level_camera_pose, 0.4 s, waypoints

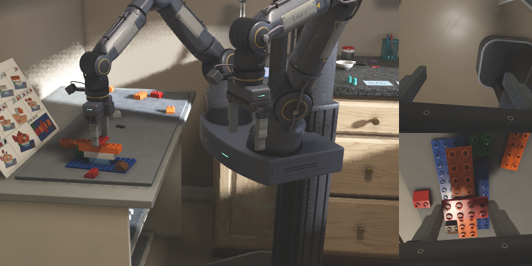R -292 535 1410, 0 100 1, 23 -1 97, 63. L 107 391 1055, 0 100 0, -41 0 91, 110. Base. Camera 632, 0 34 94, 100 -1 0
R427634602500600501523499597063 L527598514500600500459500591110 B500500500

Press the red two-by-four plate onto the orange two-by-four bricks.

R427635602500600501523499597053
